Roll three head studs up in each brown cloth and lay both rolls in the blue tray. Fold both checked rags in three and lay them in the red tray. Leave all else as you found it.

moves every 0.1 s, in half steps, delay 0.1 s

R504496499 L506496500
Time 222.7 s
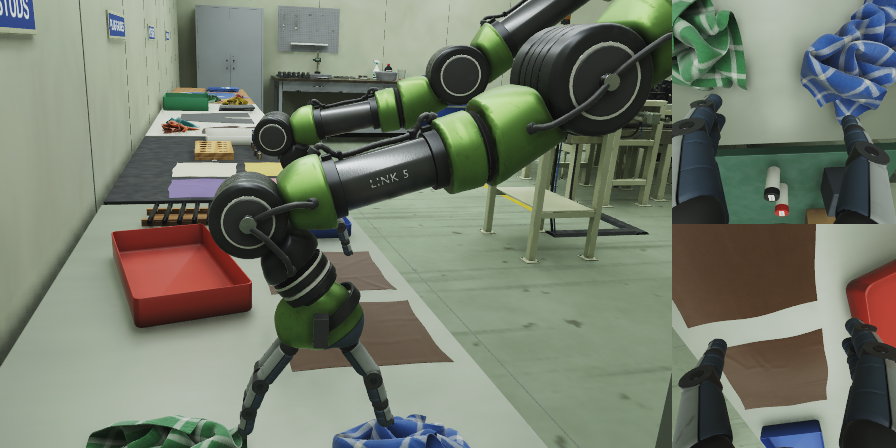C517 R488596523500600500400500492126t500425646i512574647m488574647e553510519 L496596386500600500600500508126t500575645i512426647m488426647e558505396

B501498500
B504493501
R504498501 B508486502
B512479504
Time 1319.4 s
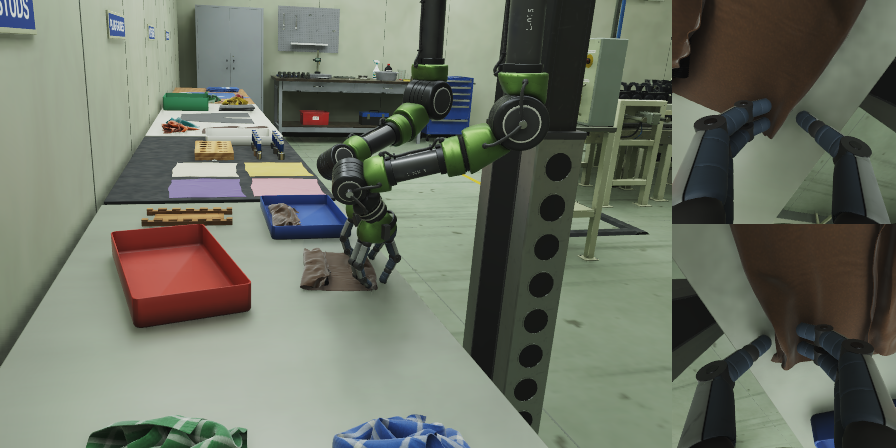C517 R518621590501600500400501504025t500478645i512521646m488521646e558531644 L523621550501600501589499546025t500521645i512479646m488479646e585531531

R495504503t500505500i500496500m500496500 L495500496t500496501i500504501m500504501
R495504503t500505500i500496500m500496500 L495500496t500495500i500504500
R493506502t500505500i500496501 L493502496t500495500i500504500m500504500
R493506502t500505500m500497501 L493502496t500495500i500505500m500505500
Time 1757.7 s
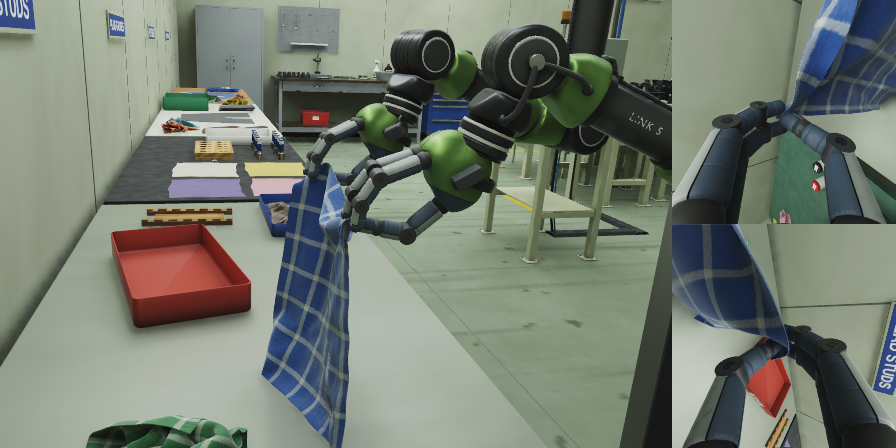C517 R492545464417549475450413494000t500493646i512502646m488503648e604529512 L506545401414549487547587515000t500504642i512493645m488499643e628529404

hold
hold
hold
R501498503 L501498503
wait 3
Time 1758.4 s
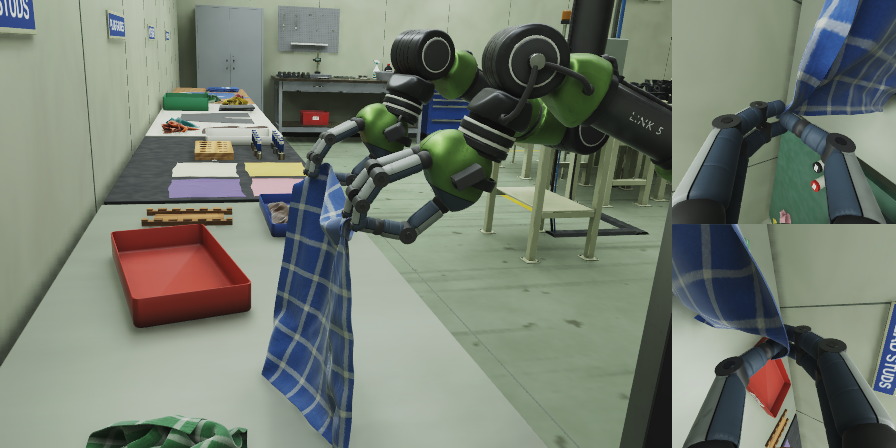C517 R492545464417550475450413494000t500493646i512502646m488503648e604529513 L506545401414549487547587515000t500504642i512493645m488499643e629529404

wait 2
R504498501 L504498499
R505496504502500501500 L507496498
R509494505504502501500 L511494497499500497500
R512490508 L514492496
R514490509504504501500 L516490497
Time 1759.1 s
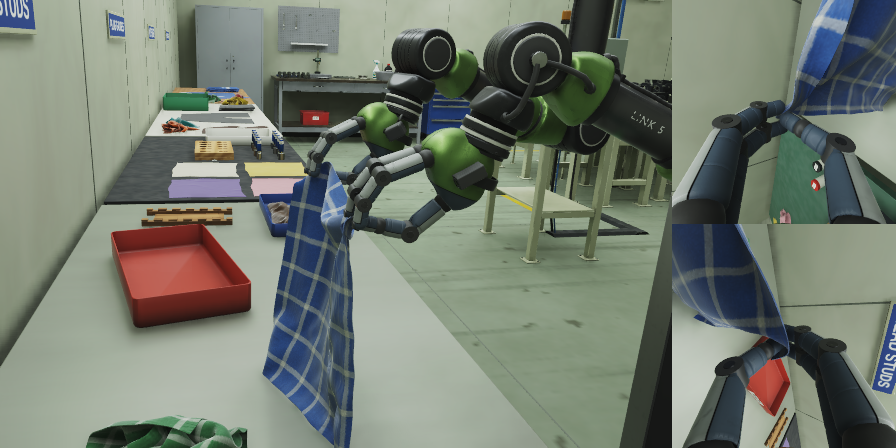C517 R493545465417550476450413494000t500493646i512502646m488503648e604529513 L507544401414549487547587515000t500504642i512493645m488499643e629529404

R514488509504504501500 L516490497498500499500
R514490509506504502500 L516488497498498499500
R514490509504504501500 L516488497
R513490511504504499500 L514488496498498499500
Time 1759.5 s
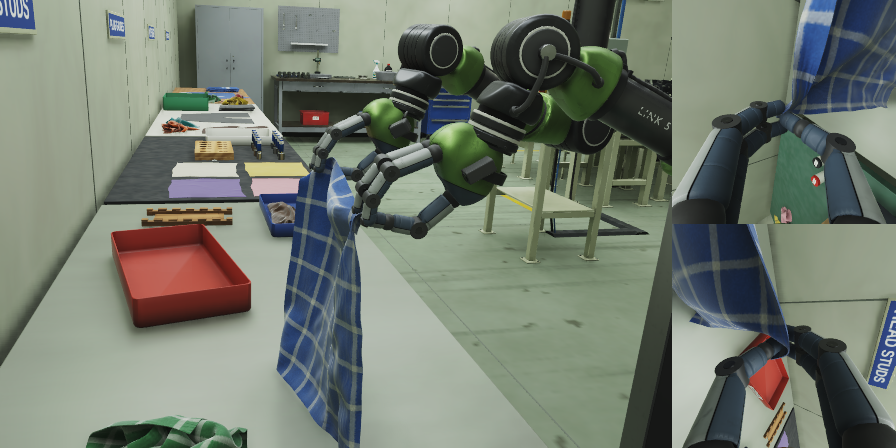C517 R495543466416549478451413493000t500493646i512502646m488503648e605529513 L509543400414550487548587514000t500504642i512493645m488499643e630529404

R513490511504504499500 L514490496498500499500
R512490508504504499500 L514490496
R511492506 L511492497499500497500
R507494504502502501500 L509494499
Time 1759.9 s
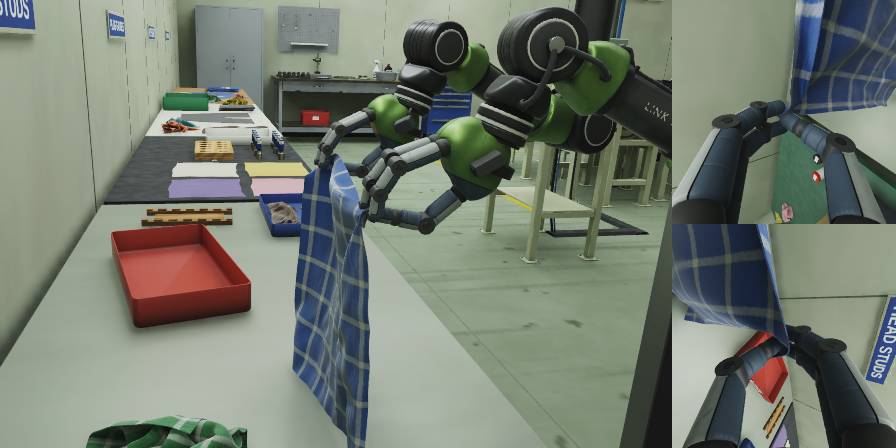C517 R496542468416550481450414492000t500493646i512502646m488503648e606529514 L511542400414550486548587514000t500504642i512493645m488499643e631529404

hold
hold
R502498501
hold
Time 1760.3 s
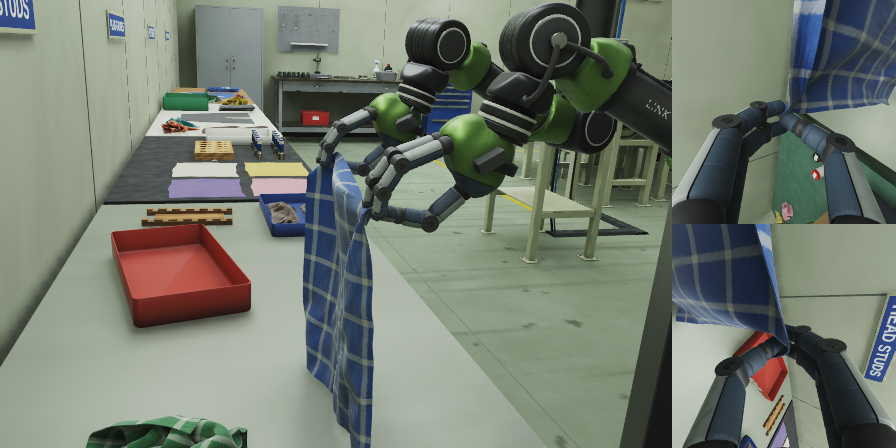C517 R497541468415550482450414492000t500493646i512502646m488503648e607529514 L512541400415551486549586514000t500504642i512493645m488499643e631529404

hold
hold
hold
B502497500
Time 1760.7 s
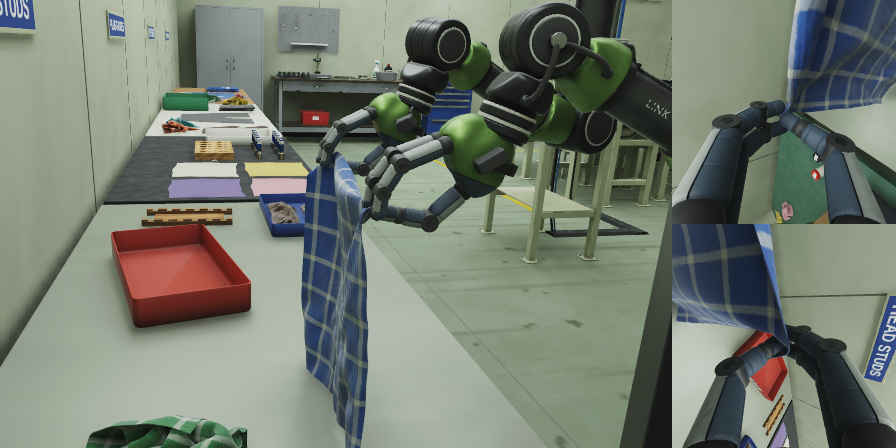C517 R497541468415550482450414492000t500493646i512502646m488503648e607529514 L512541400415551486549586514000t500504642i512493645m488499643e631529404

B508487500
B516474500
B524462501
L489502513498500499500 B529454501
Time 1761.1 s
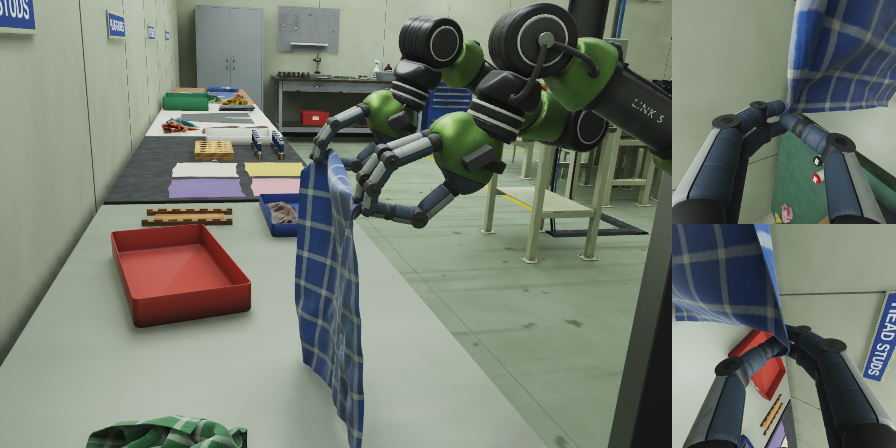C517 R491540474415550482451413491000t500493646i512502646m488503648e599529522 L506541406415550486548586514000t500504642i512493645m488499643e623529412

L490502511 B531451501
B529454500
B524462500
B516474500
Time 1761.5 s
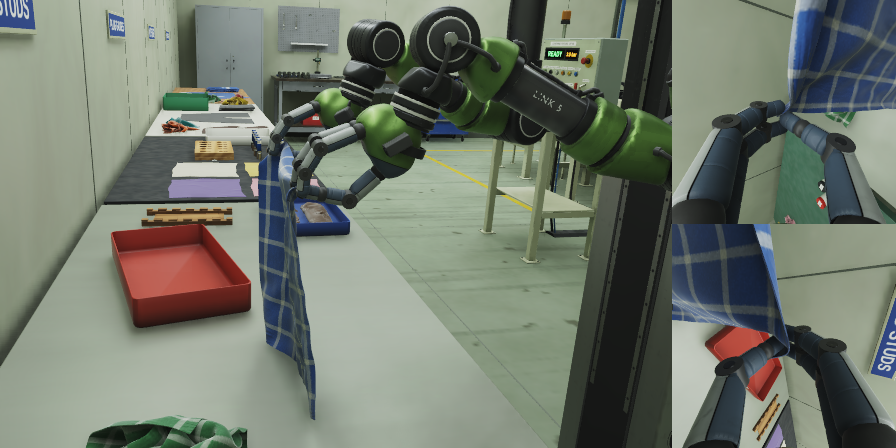C517 R473542492416551482450414492000t500493646i512502646m488503648e586529535 L488542423415551485549586513000t500504642i512493645m488499643e611529425

B507488501
hold
hold
hold
